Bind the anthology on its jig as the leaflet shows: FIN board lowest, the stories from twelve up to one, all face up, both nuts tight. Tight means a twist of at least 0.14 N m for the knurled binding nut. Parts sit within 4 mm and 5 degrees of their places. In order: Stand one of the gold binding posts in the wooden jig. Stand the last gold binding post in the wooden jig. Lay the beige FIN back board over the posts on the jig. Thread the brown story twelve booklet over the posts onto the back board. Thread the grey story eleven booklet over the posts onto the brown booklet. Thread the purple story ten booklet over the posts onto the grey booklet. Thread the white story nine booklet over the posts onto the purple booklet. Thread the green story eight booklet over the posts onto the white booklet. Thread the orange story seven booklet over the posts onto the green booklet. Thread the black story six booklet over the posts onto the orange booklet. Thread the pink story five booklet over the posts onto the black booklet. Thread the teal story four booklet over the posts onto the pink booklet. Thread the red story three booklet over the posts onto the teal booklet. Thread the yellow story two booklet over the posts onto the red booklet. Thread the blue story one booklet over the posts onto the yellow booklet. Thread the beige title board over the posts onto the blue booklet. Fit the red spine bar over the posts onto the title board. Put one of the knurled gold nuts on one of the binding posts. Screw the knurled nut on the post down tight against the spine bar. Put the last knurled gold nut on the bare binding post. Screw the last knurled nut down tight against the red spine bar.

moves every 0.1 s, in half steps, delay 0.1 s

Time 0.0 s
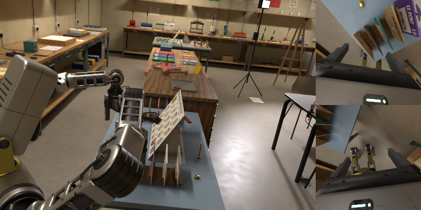C520 R491623436500600500565500424110e490583365 L466633523500600500565500424110e397592510

hold
R500496500 L500496500
R500488500e500488500 L500488500e500488500
R500476500e500474500 L500476500e500474500
R500464500e500464500 L500464500e500464500
R500454500e499460502 L500454500e501460498
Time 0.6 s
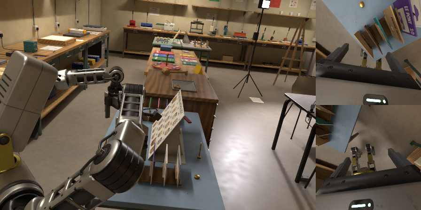C520 R491619436500600500565500424110e490580365 L466629524500600500565500424110e397589510

R500452500e499458502 L500452500e501458498
R500454500e500458500 L500454500e501458498
R500458500e500458500 L500458500e500458500
R500460500e500458500 L500460500e500458500
R500460500e500460500 L500460500e500460500
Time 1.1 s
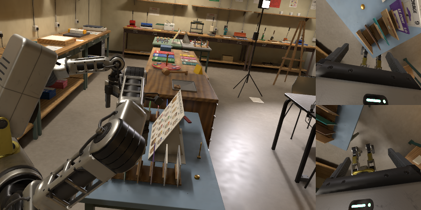C520 R491607436500600500565500424110e490569365 L466616523500600500565500424110e397577510

R500460500e500460500 L500460500e500460500
R500460500e500460500 L500460500e500460500
R500460500e500460500 L500460500e500460500
R500460500e500460500 L500462500e500460500
R500460500e500460500 L500460500e500460500
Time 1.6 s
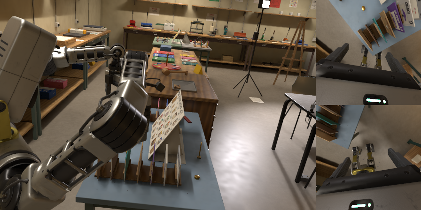C520 R491595436500600500565500424110e490557365 L466605523500600500565500424110e397566510

R500460500e500460500 L500460500e500460500
R500462500e500460500 L500460500e500460500
R500464500e500460500 L500462500e499460502
R500466500e501462498 L500468500e497462503
R500474500e503466497 L500476500e496466505
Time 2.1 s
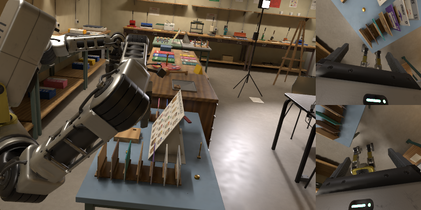C520 R491584436500600500565500424110e490546365 L466594523500600500565500424110e397555510

R500488500e501480498 L500488500e497480503
hold
hold
hold
hold
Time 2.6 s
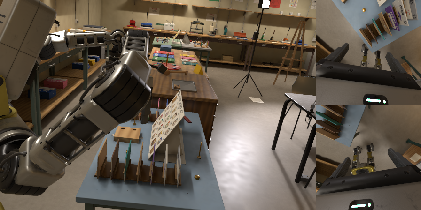C520 R491582436500600500565500424110e490542365 L466592523500600500565500424110e397550510

R500498500 L500498500
B499500503
B496500510
B492500519
B487500529
L497498500 B483499538
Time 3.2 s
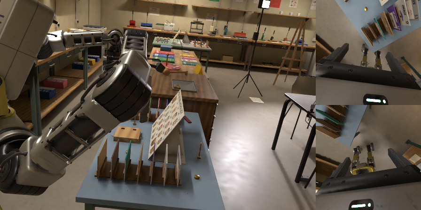C520 R489582437500600500567500426110e490542367 L462592524500600500567500426110e392550509

R499500501 B480499547
R499500501 L497498500 B477499554
B474499561
L497500500 B472498567
B470498571
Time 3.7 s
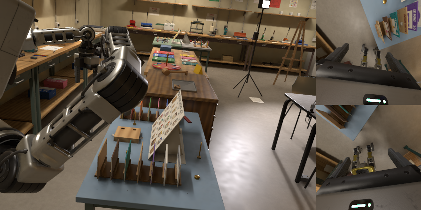C520 R474582447500600500580500440110e488541377 L430592527500600500580500440110e365550499

B468498575
B467498577
B467497579
L500498500 B467497579
B467498577
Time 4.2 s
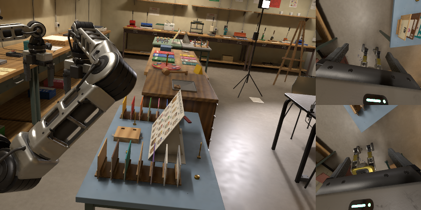C520 R447582455500600500594500465110e481541392 L382592519500600500594500465110e328550473

L500500500 B468498574
B470498571
B472498566
B474498560
L502500500 B477499554
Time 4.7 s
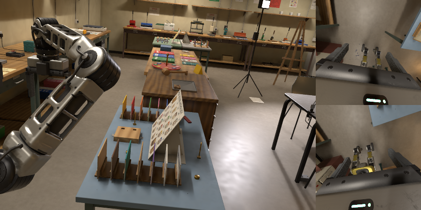C520 R421582454500600500600500493110e471541404 L340591498500600500600500493110e301550439

B481499546
B485500538
B488500529
R502500500 L502500502 B492500519
B496500509
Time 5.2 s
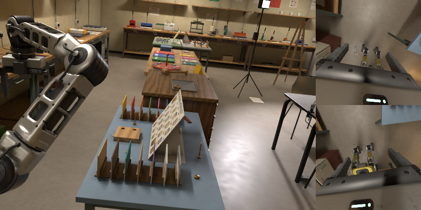C520 R405582451500600500600500510110e463541410 L319591481500600500600500510110e290550416

L504500502
hold
hold
hold
E497501
E480506
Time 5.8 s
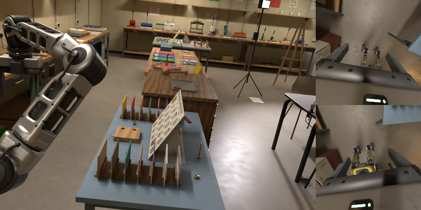C520 R404582450500600500599500511110e462541410 L317591479500600500599500511110e290550414

E451516
E417527
E389535
E375540
E377539
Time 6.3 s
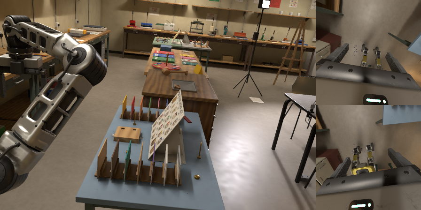C520 R404582450500600500599500511110e462541410 L317591479500600500599500511110e290550414

E395533
E427523
hold
hold
hold
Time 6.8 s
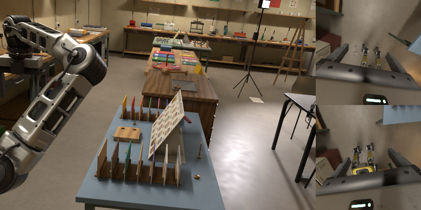C520 R404582450500600500599500511110e462541410 L317591479500600500599500511110e290550414

hold
hold
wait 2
B502500500
B507500500
B514500500
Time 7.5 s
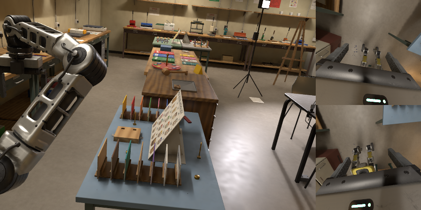C520 R404582451500600500599500511110e462541411 L317591479500600500599500511110e290550414

B522500500
B530500500
B536500500
B542500500
B548500500
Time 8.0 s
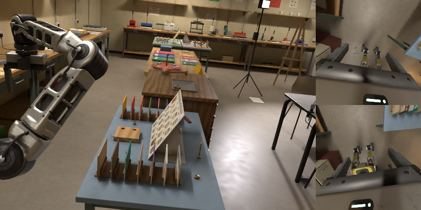C520 R402582466500600500599500511110e461541424 L316591495500600500599500511110e288550427

B554500500
B558500500
B562500500
B565500500
B567500500
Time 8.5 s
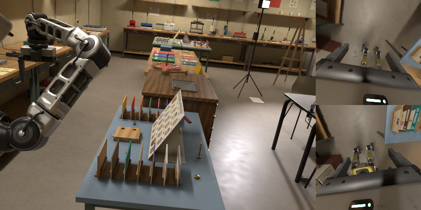C520 R399582498500600500599500511110e458542454 L312591526500600500599500511110e285550458

B569500500
B570500500
B570500500
B569500500
B567500500
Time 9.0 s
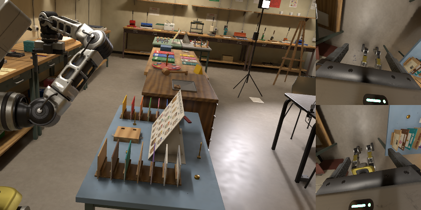C520 R394582537500600500599500511110e453541493 L308591565500600500599500511110e280550496

B565500500
B562500500
B558500500
B553500500
B548500499
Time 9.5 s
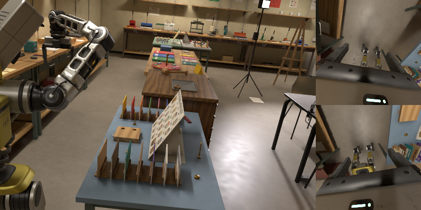C520 R391582571500600500599500511110e449541528 L304591600500600500599500511110e277550531

B542500499
B536500500
B529500501
B522500500
B515500500
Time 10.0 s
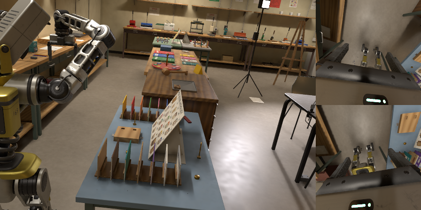C520 R388582592500600500599500511110e447541550 L302592620500600500599500511110e274550553

B507500500
hold
hold
hold
hold
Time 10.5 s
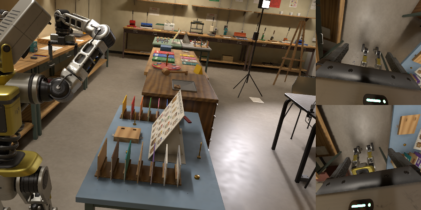C520 R388582594500600500599500511110e446541554 L301591622500600500599500511110e274550557

hold
hold
hold
B502500497
B509500490
B518500480
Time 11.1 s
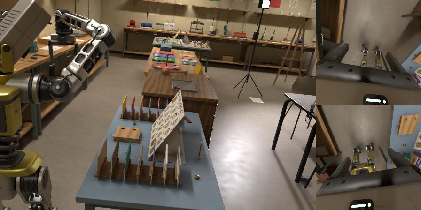C520 R389582594500600500599500510110e447541554 L302591623500600500599500510110e274550558

R501502504 B527499469
L503502506 B535499459
B543498451
B549497444
L502502501 B555497437
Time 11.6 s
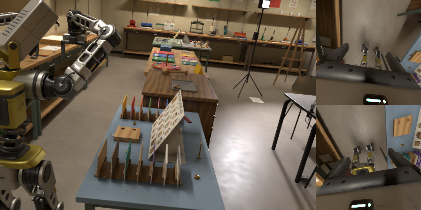C520 R402582607500600500600500496110e452542558 L321591649500600500600500496110e282550584

B560497432
R503500500 L502500501 B563496427
B566495424
B567495422
B567495422
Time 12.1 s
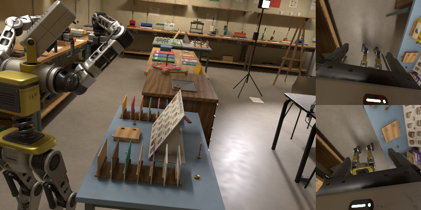C520 R431582625500600500595500468110e466542564 L365591688500600500595500468110e308550635

B566495424
B565495426
B562496429
B557497434
B551497441
